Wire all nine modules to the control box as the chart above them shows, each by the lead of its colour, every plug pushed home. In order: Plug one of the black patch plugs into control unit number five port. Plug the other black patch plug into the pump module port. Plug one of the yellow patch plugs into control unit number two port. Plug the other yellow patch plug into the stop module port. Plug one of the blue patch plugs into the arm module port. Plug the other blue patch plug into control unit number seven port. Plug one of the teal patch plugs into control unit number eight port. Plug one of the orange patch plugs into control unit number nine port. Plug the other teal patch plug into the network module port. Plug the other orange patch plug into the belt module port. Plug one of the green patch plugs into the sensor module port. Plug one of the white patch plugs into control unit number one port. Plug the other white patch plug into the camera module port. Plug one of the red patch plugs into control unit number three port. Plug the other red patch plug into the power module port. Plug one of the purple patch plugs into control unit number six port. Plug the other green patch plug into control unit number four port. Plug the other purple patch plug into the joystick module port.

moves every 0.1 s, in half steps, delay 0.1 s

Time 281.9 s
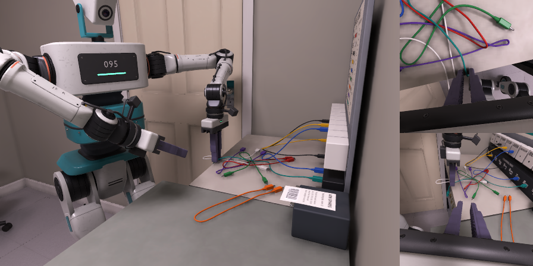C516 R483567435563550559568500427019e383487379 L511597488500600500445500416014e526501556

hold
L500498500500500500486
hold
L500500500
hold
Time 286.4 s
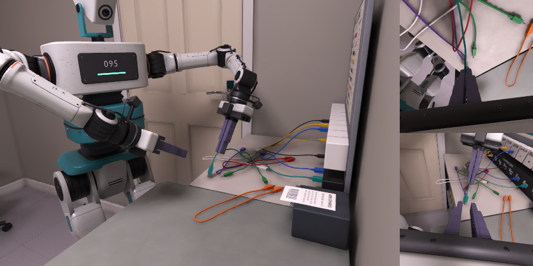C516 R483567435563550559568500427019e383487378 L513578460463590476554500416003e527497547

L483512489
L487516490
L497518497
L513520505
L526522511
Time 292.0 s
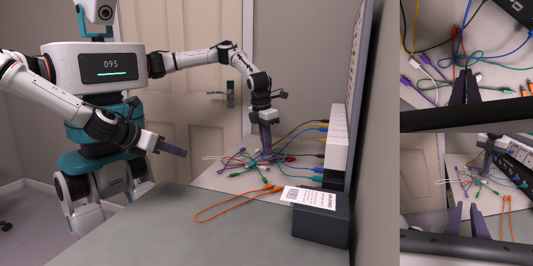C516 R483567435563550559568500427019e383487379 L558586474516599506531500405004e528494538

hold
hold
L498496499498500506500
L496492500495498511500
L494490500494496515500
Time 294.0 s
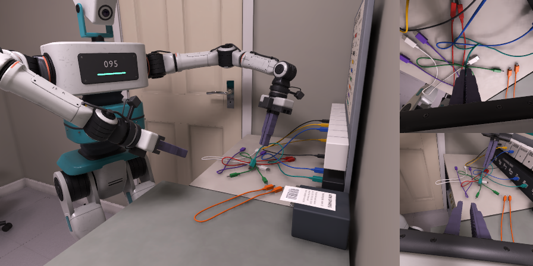C516 R483567435563550559568500427019e383487379 L553576473471595488539500408002e528497540

L500500500500500500500
hold
L500500500
L498498499499500502500
L496496500498498506500
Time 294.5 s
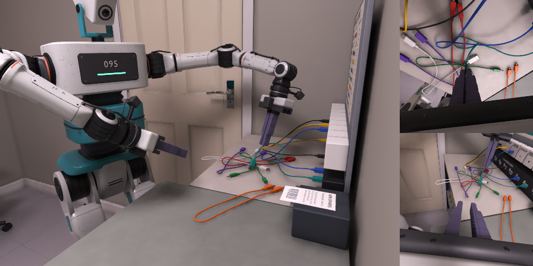C516 R483567435563550559568500427019e383487379 L553576472471595488539500408002e528497540

L492494499496498509500
L487492499494496515500
L484490498492494520500
L480488496488492523500
L470488494487490525500
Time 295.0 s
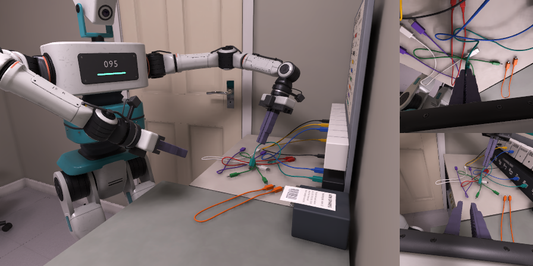C516 R483567435563550559568500427019e383487379 L550574472459589481542500409002e528499540

L461490490487488525500
L453494487486486524500
L448496485486484524500e496512540
L438502483487482521500e493508549
L432508480489482517500e487510553
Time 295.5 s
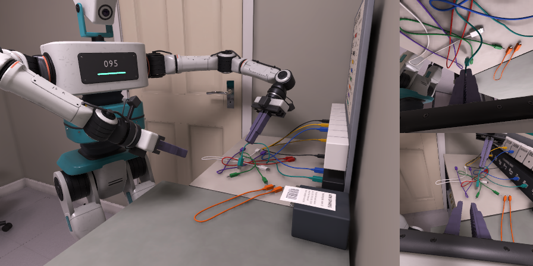C516 R483567435563550559568500427019e383487378 L538572469444575464554500416002e528503547

L432512480490482513500e489508547
L437512480494484510500
L447512482496488505500
L458512487497490501500
L472510490
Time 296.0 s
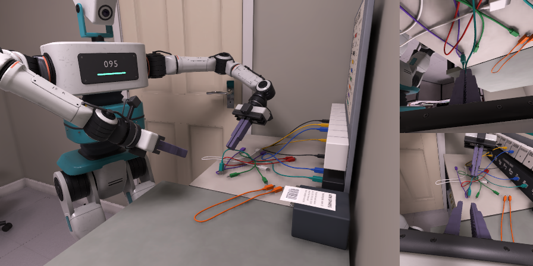C516 R483567435563550559568500427019e383487379 L521575464444567451566500425002e525505558

L483506495499496502500
L492504499
hold
L500500500
hold
L500498500501500498500
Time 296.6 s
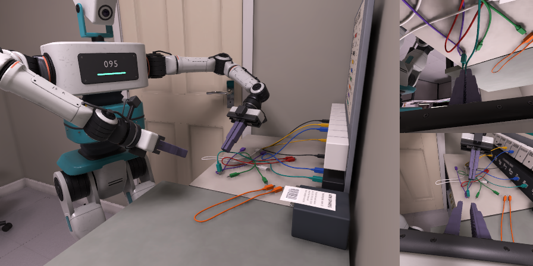C516 R483567435563550559568500427019e383487379 L517577463445566449568500427002e524506561

L504492502503502497500
L507484505504504495500
L509474510505508493500
L512466518506510492500
L517462527506516490500
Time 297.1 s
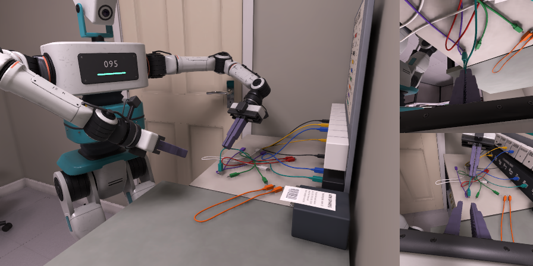C516 R483567435563550559568500427019e383487379 L519573464446570453566499424002e524504561

L521462533507522488500
L525466539508526486500
L525472545508528486500
L523478549507530488500
L525482549505532487500
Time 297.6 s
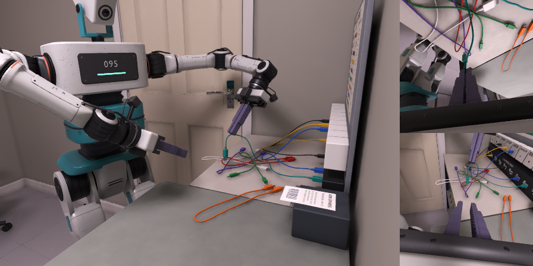C516 R483567435563550559568500427019e383487379 L525564474447579468549497413002e524500560

L527486550506532485500
L526486552506532485500e499482497
L526488552505532487500
L527490550505532487500
L527492550505532487500
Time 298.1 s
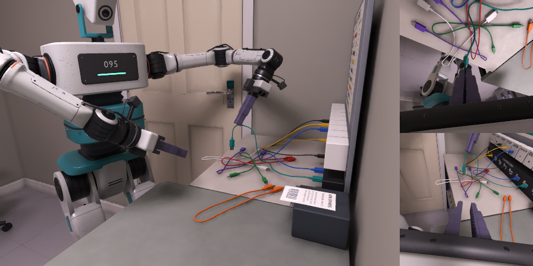C516 R483567435564550559568500427019e383487379 L532559488452587488520497402002e524497559

L527494550504532486500
L527498548501532487500
L527500548501534487500
L528504547500534489500
L527506544498534490500
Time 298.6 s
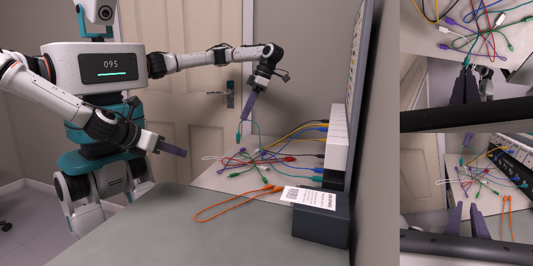C516 R483567435563550559568500427019e383487379 L540558502462592503488498401002e523496561

L526510546498532490500
L527512544498532488500
L527512544496534490500
L528514542496534490500
L528518542498532490500
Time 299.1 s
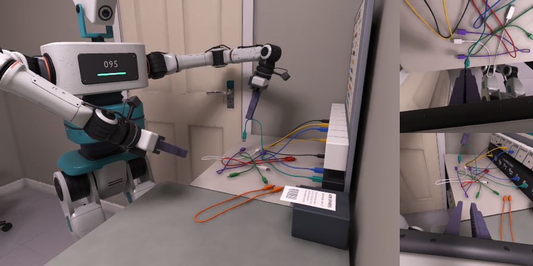C516 R483567435563550559568500427019e383487379 L548561514473596511457498410002e521498567

L528520542499530493500
L528524542499526493500
L526526541498522495500
L522526535498518495500
L521522528499512497500
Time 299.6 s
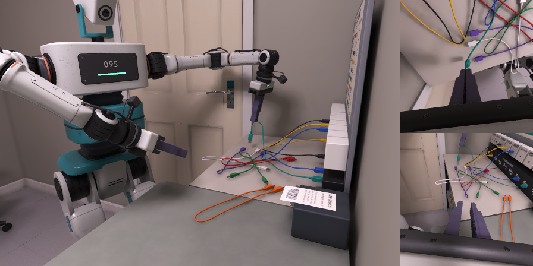C516 R483567435563550559568500427019e383487379 L555567525483598514434499425002e518501573

L516516520501508498500
L510512513
L503508508500502500500
L501502503
hold
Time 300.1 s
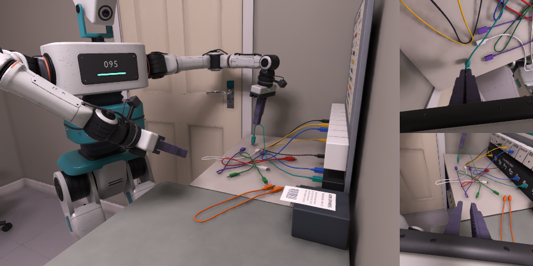C516 R483567435563550559568500427019e383487379 L559571530485598515429500430002e517502575

hold
hold
hold
hold
hold
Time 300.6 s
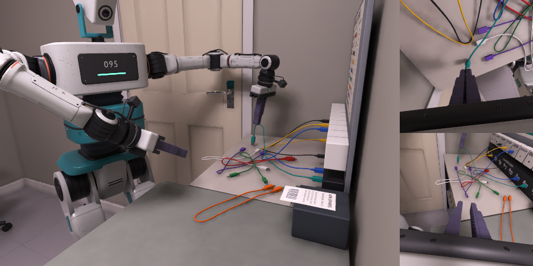C516 R483567435563550559568500427019e383487379 L559571530485598515429500430002e517502575

L503512508
L506522511
L501526498500502500500
L491526479500506500500e504496491
L486524470501508498500e506492485
